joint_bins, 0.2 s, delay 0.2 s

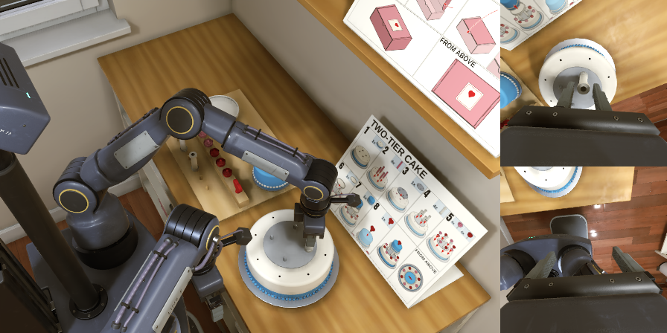R joints -38 -24 -2 123 -17 93 37, 200 -201 332, 0 0 -100, 0 -100 0, 110. L joints -31 62 13 60 -28 74 18, 511 -121 171, 0 -1 -100, -53 -85 0, 36. Torso joints 588. Base. Camera 95 -614 1238, 28 55 -78, 88 -47 -1

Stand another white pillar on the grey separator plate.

128 128 128 128 128 128 128 255 130 110 128 137 132 136 132 90 128 128 128 128
